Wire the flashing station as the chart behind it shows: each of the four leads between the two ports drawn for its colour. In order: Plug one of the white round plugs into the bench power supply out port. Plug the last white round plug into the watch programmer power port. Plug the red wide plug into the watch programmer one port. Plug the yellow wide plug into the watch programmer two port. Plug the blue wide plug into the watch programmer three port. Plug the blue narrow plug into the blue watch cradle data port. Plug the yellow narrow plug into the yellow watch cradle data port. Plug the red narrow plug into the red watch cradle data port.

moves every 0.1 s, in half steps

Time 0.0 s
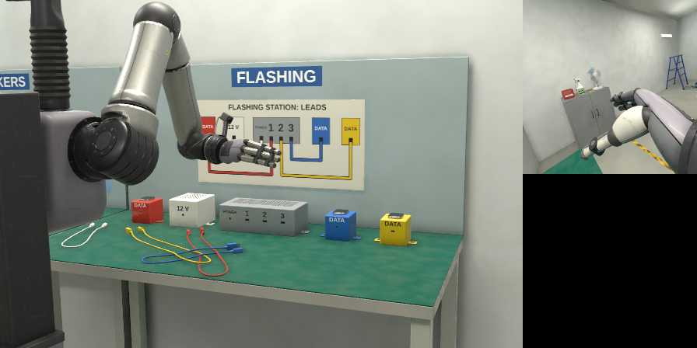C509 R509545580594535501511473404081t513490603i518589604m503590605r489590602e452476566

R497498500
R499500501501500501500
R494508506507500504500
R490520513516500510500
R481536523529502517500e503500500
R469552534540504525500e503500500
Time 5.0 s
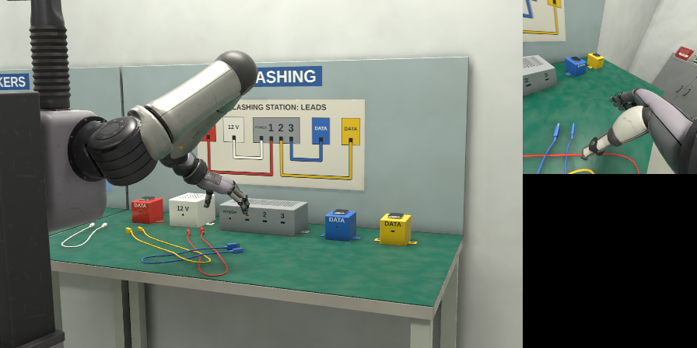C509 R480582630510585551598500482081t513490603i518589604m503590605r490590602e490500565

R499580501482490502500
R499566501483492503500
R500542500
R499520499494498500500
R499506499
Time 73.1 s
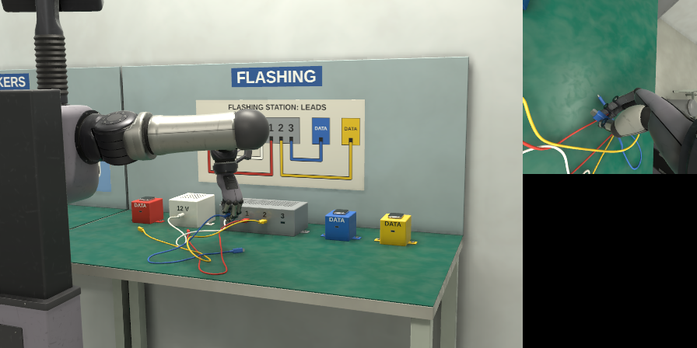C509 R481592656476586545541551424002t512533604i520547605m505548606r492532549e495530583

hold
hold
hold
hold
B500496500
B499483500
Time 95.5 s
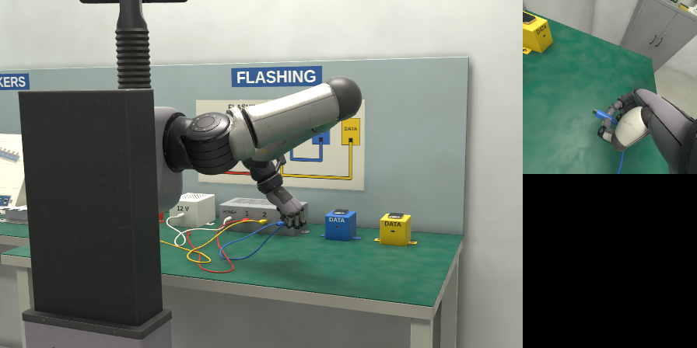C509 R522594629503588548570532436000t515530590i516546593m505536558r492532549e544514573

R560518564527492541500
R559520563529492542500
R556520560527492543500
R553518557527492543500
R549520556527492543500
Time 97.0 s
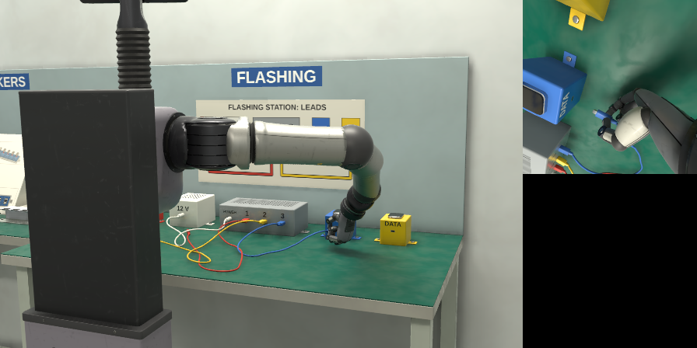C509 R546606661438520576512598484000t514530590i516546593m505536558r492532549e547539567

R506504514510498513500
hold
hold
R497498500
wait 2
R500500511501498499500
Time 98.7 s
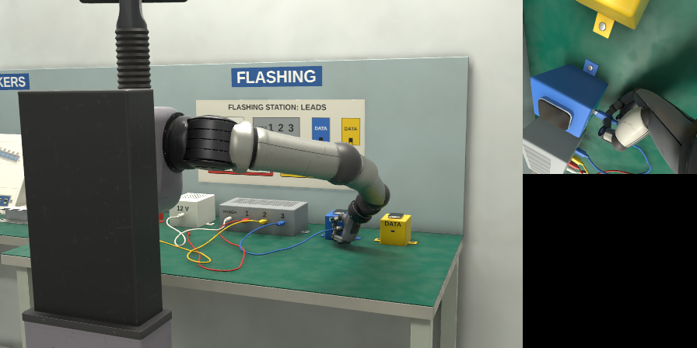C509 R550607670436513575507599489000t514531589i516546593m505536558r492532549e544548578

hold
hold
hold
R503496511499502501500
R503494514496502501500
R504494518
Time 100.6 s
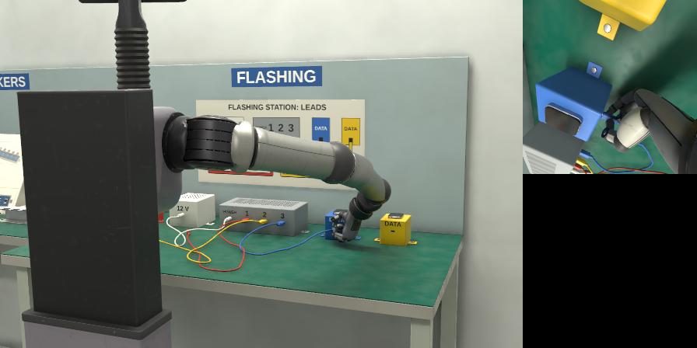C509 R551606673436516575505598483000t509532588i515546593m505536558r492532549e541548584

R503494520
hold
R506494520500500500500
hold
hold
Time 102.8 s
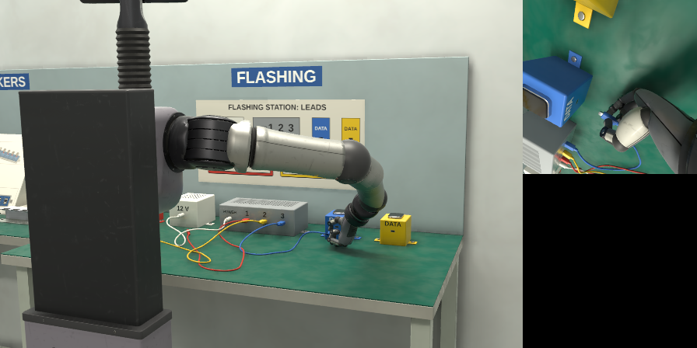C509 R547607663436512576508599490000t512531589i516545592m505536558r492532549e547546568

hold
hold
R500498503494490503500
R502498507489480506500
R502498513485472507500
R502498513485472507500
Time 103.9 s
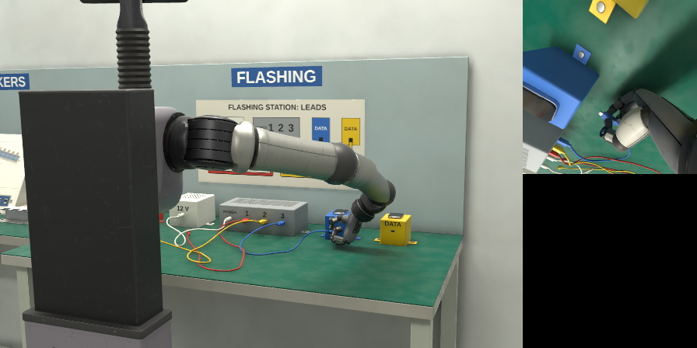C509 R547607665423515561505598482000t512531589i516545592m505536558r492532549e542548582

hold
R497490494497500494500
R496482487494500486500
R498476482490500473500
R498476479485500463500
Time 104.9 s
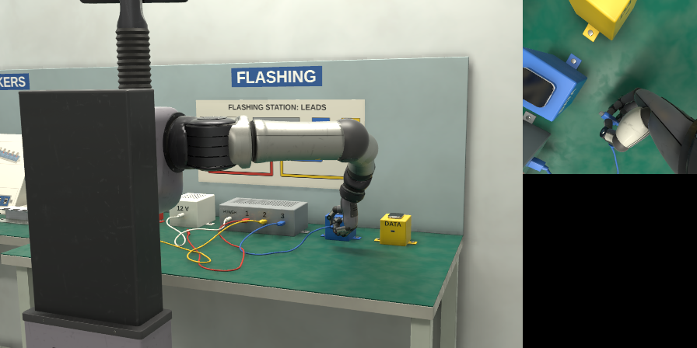C509 R549603659437555555543584467000t512531589i516545592m505536558r492532549e546535573

R508494480481500454500
R508496480482500455500
R510498481482500455500
R510500481481498454500
R510504481481498454500
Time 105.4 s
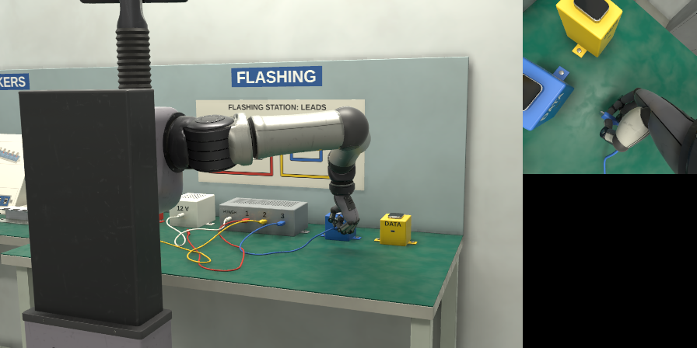C509 R552603654458579546567561457000t512531589i516545592m505536558r492532549e546529573

R510506481481500454500
R508508483481500454500
R508510483482500455500
R508512486482498455500
R508516486482498455500
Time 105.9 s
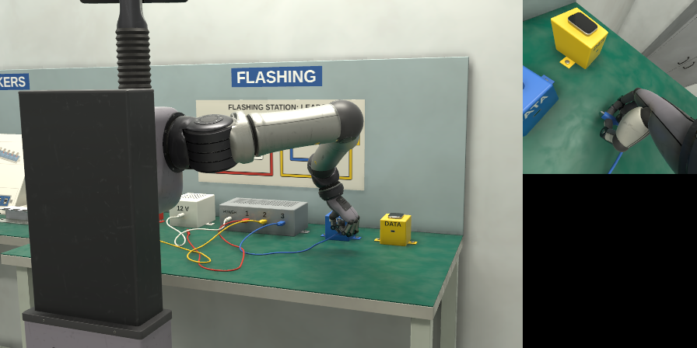C509 R555606650486593534582530452000t511531589i516545592m505536558r492532549e544526578

R508516486481500454500
R507518487481500454500e481506546
R505520489482500455500
R505528489485498461500
R506532491488498469500
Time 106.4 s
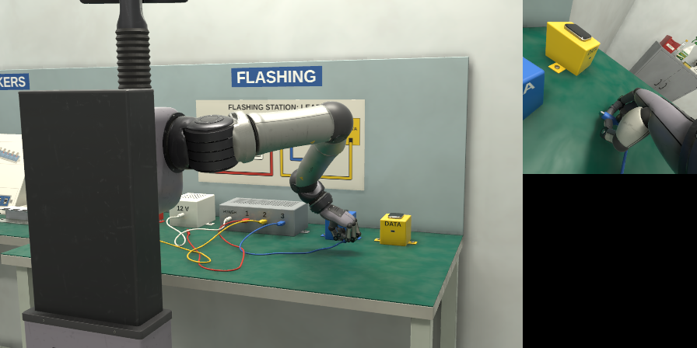C509 R557610648513596523587500451000t511531589i516545592m505536558r492532549e540527588

R506534491491500480500
R503530494
R501522496
hold
hold
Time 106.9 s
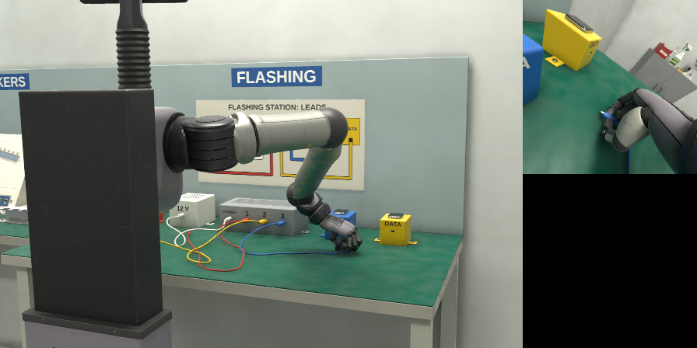C509 R559616647521596520587491451000t511531589i516545592m505536558r492532549e538530592

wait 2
Rt506520486i505479482
Rt503510495i502489493
Rt500499500i500499500
Rt500498500i500501500
Rt500497500i499503500
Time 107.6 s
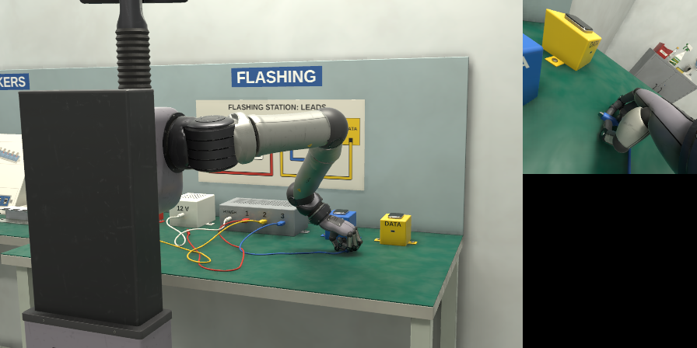C509 R559616647521596520587491451000t511529589i516546592m505536558r492532549e538530592

Rt500497500i499504499
Rt501493500i499509499m500500501r500500502
Rt502493501m500500502r500501504
Rt504493501i500505500m500499503
Rt504495502i500501500m500500503r500501504
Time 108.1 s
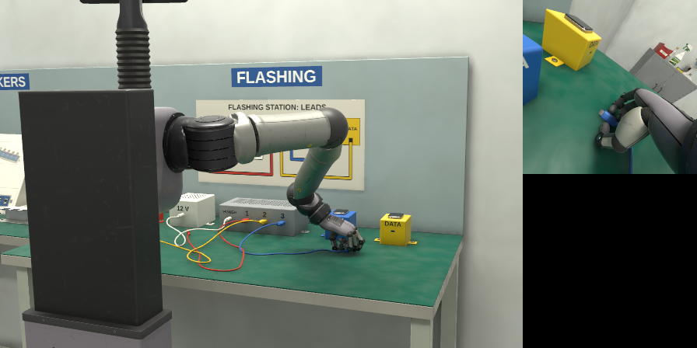C509 R559616647521596520587491451011t514522590i515555591m505536560r492533553e538530592

Rm500500503r500501503
Rt502499501m500501502
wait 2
Rt501500501
Rt500501501
hold
Rt499501500
Rt499501500
hold
Rt499501500
R499492499t499501500
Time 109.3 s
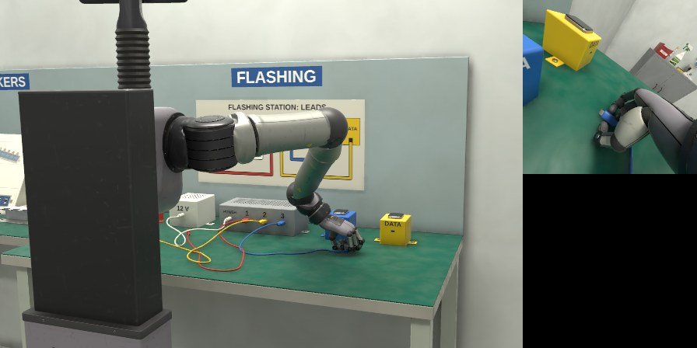C509 R559616647521596520587491451011t515522591i515555591m505537562r492533555e538530592

R497480497
R494464492t499501500
R488450483t500502500
R486448478
R484454473
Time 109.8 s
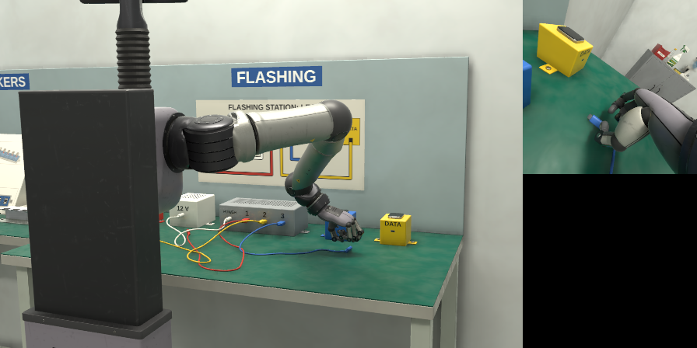C509 R557609644521596520587491451009t514524591i515555591m505537562r492533555e540526588

R487470479
R491482486
R494492494
hold
hold
R502512507511500500500t500499499i500501500
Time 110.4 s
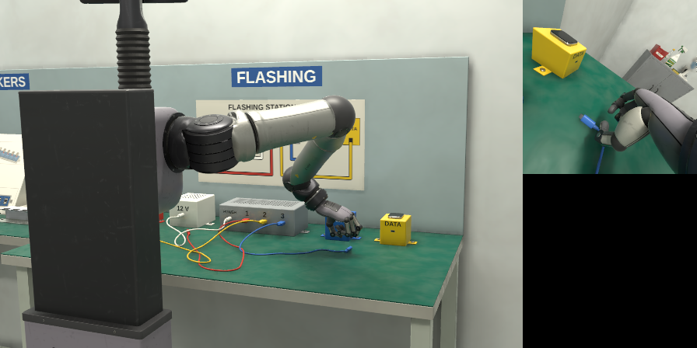C509 R556606642521596520587491451009t514524591i515555591m505537562r492533555e541524585

R506526511523500500500
R507540513530500498500t500499500
R506546511533500498500
R503542508524498498500
R501536504
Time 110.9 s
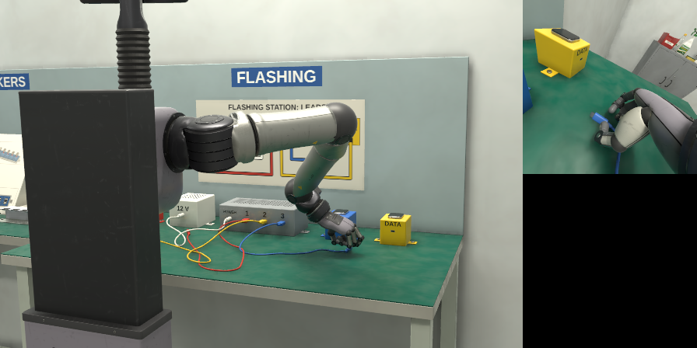C509 R557612644522591535586498450010t514523591i515556591m505537563r492533555e542528584

hold
hold
R497502500
hold
hold
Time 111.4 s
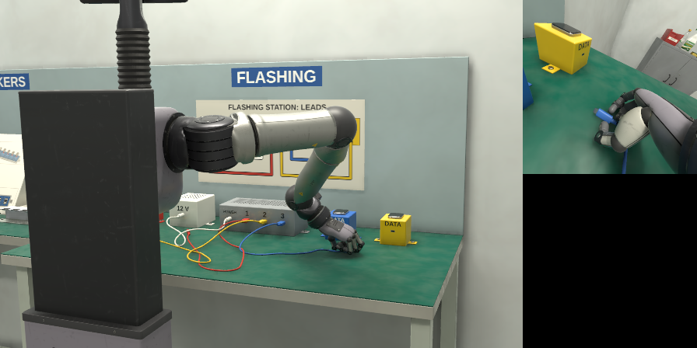C509 R558616645522590538587500450010t514523591i515556591m505537563r492533555e542529585

hold
Rt500505500i500495500
hold
Ri500495500
Ri500495500
Ri501495500
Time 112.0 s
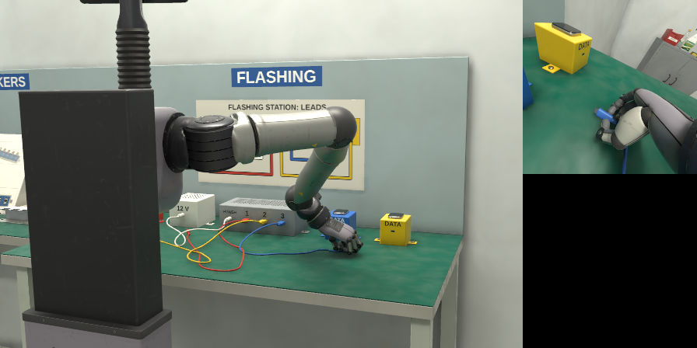C509 R558616645522590538587500450003t515528591i515550592m505537562r492533555e542529585

Rt500497500i501495500
Rt500498500i500499500
Rt501508495i501492495m500500499r500500499
Rt502519489i503485488m500500497r500500497
Rt504525483i506479482
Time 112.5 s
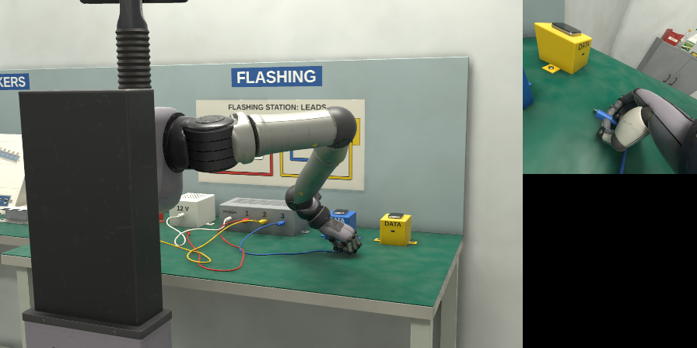C509 R558616645522590538587500450000t515529590i516545590m505537561r492534554e542529585

Rt504523485i505481485m500500497
Rt504524484i505480485m500500497r500500498
Ri505480484r500500498
Rt503524482m500500497r500500498
Rr500500498
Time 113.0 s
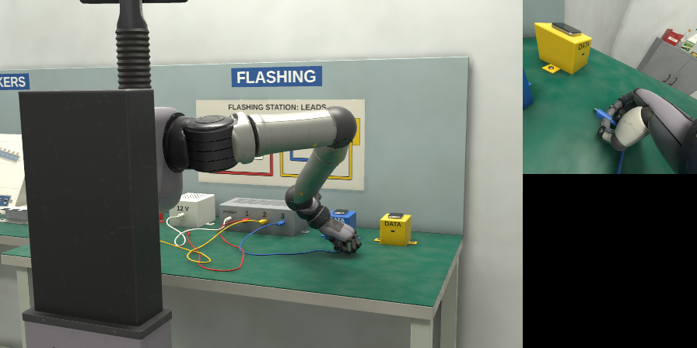C509 R558616645522590538587500450000t515529591i516545591m505537557r492534551e542529585

hold
Rm500500498r500498499
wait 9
R499484499501500501500
R499468499501500504500
R497450500507500515500
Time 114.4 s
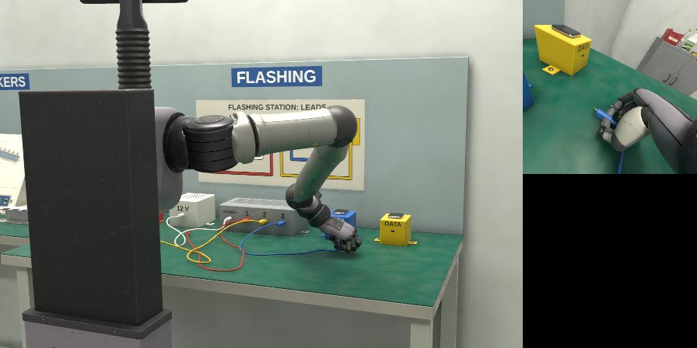C509 R558615645521590539587501450000t515530591i516545591m505537554r492532549e542528584

R496442499512498528500e523480433
R493440502518498539500
R490444502519496544500
R486450503520496545500
R485458504520496545500
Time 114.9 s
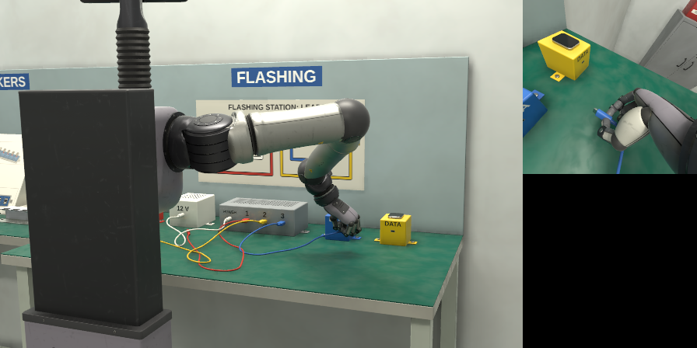C509 R556603645498588548584528453000t515530591i516545591m505537554r492532549e547525569

R482466507520496545500
R482472507519496544500
R480480509520496542500
R480486512520496542500
R480492514520496545500
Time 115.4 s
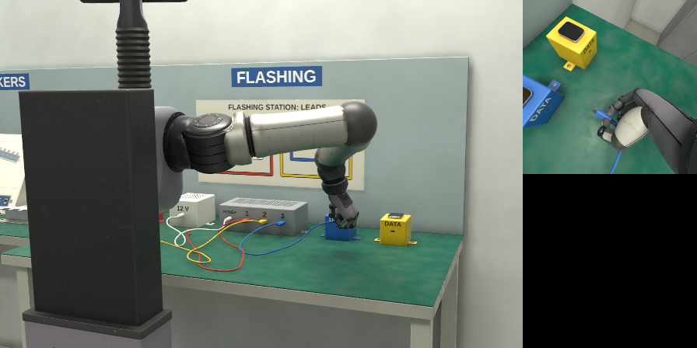C509 R551598647471575560571558462000t515530591i516545591m505537554r492532549e548526559

R479498516520496545500
R480504517520496545500
R483508520520496545500
R486514523519496544500
R489518526519496544500
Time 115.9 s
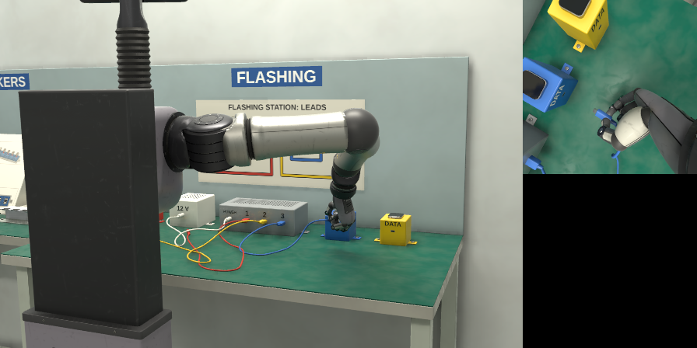C509 R547598652448552568549583473000t515530591i516545591m505537554r492532549e549530558

R492524528519496544500
R493528530520496545500
R499530533522498544500
R503532534520498542500
R506530534517498534500
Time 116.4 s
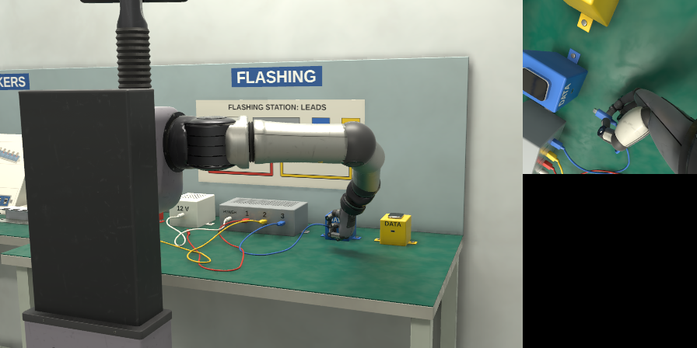C509 R546603658434524571521597487000t515530591i516545591m505537554r492532549e548537564

R506524531513498527500
R505516521509500517500e490536527
R502506513e495530511
Re499518504
R499498501
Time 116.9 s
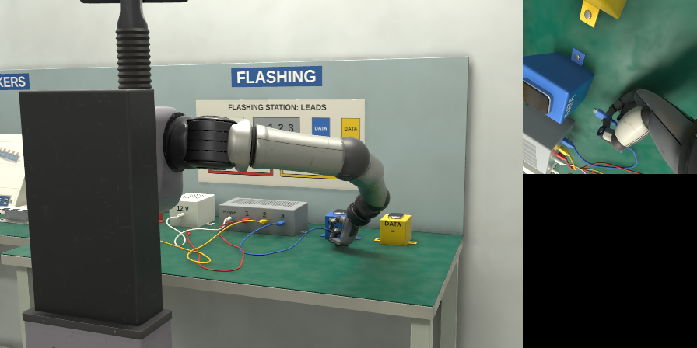C509 R547606662432511572509599493000t515530591i516545591m505537554r492532549e546545570

hold
hold
R503502511506502497500
R507504524510504496500
R512502531e490522521
R509500531
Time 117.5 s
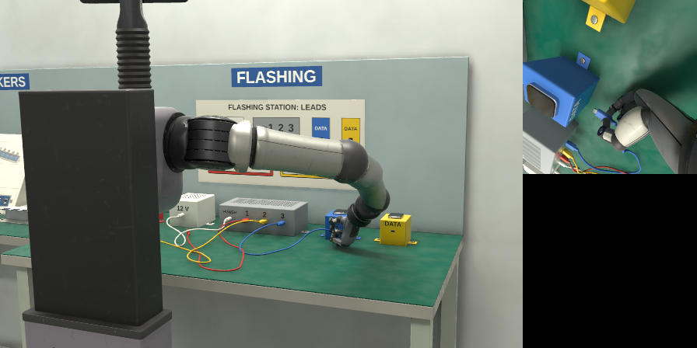C509 R548607665433510573510599496000t515530591i516545591m505537554r492532549e546546572

R509500525
R507498521
R506498517
R504498515e492514514
R503498511
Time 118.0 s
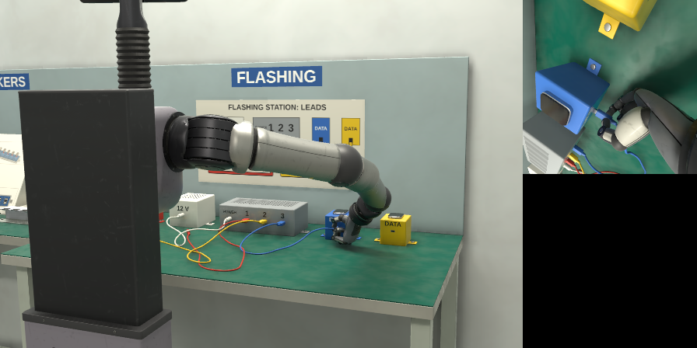C509 R550607670433510574511599497000t514530591i516545591m505537554r492532549e544549576

R503498511499502501500
hold
hold
hold
hold
R502498513497500500500
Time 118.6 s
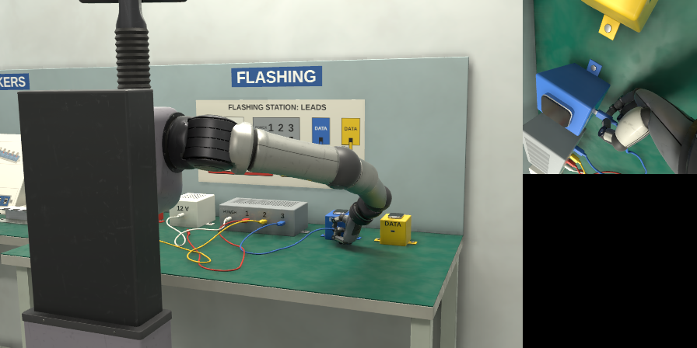C509 R551607670433510574510599496000t514530591i516546591m505537554r492532549e543550577

R503496517496500501500
R503496520494500503500
R505494524494502503500
R505494524494502503500
R506492525494502503500
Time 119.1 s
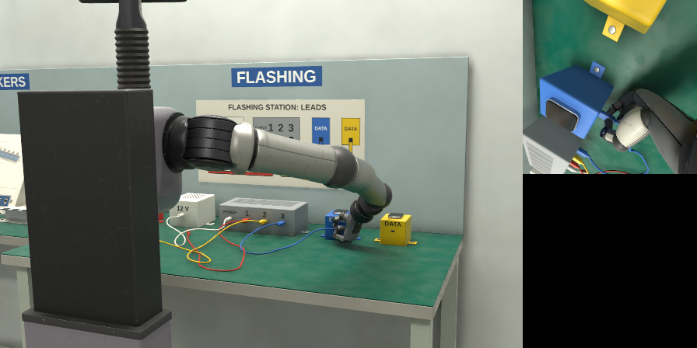C509 R551606672433512574508599492000t511532589i516546592m505537554r492532549e542550581

R503494520496500501500
hold
hold
hold
R501498504506500497500
R499500496510500496500
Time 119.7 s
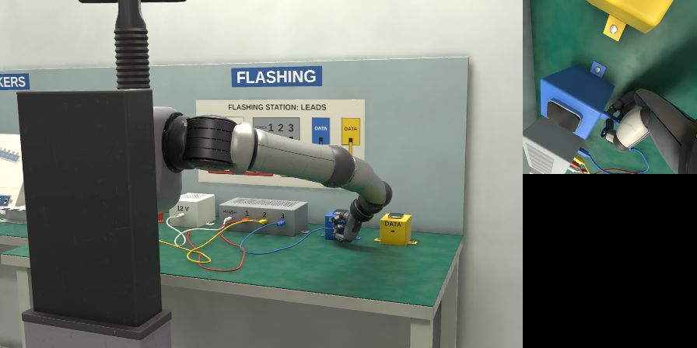C509 R551606673433512573508599490000t510532589i515546592m505537554r492532549e541550582

R496500490510500496500
R496500487507500496500
R496500490506498497500
hold
hold
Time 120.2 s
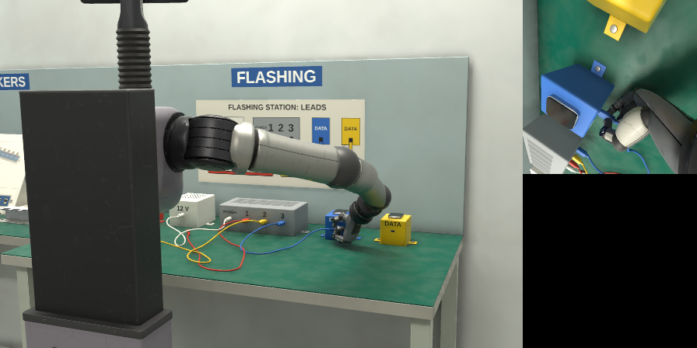C509 R551606672433510574510599496000t513532589i516546592m505537554r492532549e543550578

hold
hold
R497496494t503512492i503488492
R499496496t499500500i500499500
Rt500498500i500501500
R499496496t500497500i500503500
